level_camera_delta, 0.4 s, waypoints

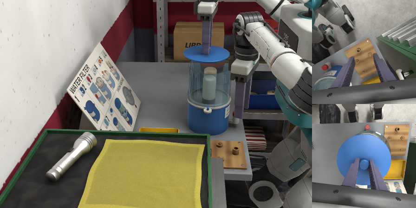R 159 462 1241, 0 100 0, -27 0 -96, 27. L 239 562 998, 0 100 0, -45 0 -89, 53. Base. Camera 1535, -1 47 88, 100 3 0

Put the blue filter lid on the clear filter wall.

R512516483500495500494 L500500500 B500500500
